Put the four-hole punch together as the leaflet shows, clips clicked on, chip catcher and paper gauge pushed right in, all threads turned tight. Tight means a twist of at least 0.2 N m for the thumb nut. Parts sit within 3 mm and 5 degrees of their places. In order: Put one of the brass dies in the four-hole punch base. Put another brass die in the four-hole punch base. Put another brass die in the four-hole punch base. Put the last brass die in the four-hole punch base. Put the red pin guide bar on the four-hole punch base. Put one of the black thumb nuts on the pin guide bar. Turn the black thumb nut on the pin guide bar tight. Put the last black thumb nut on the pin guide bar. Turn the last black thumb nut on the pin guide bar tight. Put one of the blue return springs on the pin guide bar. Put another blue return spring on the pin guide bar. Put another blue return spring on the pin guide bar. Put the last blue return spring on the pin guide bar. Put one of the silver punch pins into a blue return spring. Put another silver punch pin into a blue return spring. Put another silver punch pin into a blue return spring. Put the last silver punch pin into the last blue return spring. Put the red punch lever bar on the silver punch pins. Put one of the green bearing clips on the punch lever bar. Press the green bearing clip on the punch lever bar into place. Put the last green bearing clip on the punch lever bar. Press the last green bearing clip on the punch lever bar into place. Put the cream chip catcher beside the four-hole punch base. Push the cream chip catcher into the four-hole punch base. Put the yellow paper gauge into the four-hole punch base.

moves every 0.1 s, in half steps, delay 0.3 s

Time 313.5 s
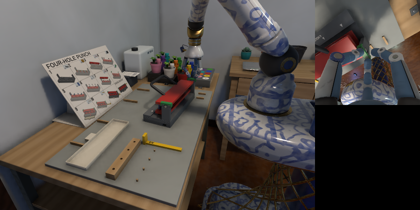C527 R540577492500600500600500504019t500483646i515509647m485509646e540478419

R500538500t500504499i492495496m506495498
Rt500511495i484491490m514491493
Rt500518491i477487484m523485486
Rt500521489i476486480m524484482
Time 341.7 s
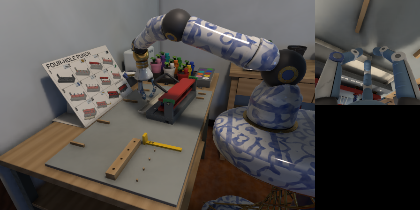C527 R479600485507600497546500589025t500481647i518511647m481511646e512513419

R514502492492500486500i495497500m503498501
R525500489488500480500i495497500m503497501
R531498485487500474500t500501499i499499499m499498501
R535498483487500474500t500505497i494497496m499496499
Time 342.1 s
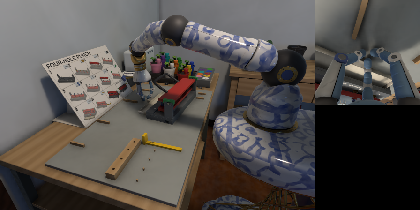C527 R479603485511599495546500589010t500489647i512507647m489508646e512518422

R535498483488500477500t500501500i499499500m496498502
R533498482489500482500t500499501i499500501
R529500484494500490500m498500502
R524500486
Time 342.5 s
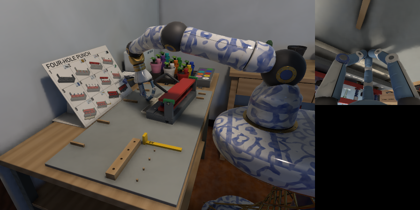C527 R484603482525596487546500589002t500491646i509505646m494506645e512522425

R519498490m499500501
R516498493
hold
R504500498m496500502
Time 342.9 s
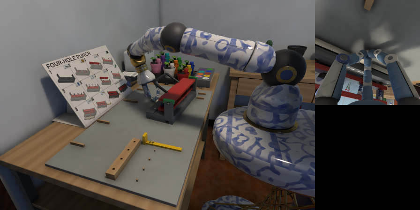C527 R491603479533593483546500589003t500491647i508505647m493505646e512521423

Rm495500502
Rm494500502
R500500500
R490496506m493500503
R477490512m493500503
